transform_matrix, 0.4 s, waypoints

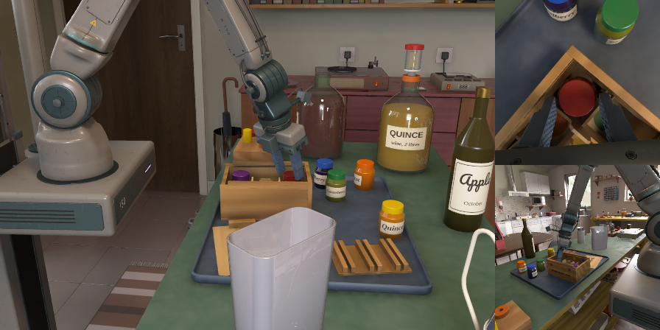R 510 73 88, 24 25 -94, 71 -70 0, 45. Camera 478 -916 466, -6 94 -35, 100 6 -1
matrix: 0.658 0.715 0.236 0.510 0.672 -0.699 0.245 0.073 0.340 -0.003 -0.940 0.088; gripper: 0.045

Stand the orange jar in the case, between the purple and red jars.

matrix: 0.650 0.712 0.265 0.534 0.660 -0.702 0.268 0.086 0.377 0.001 -0.926 0.125; gripper: 0.056
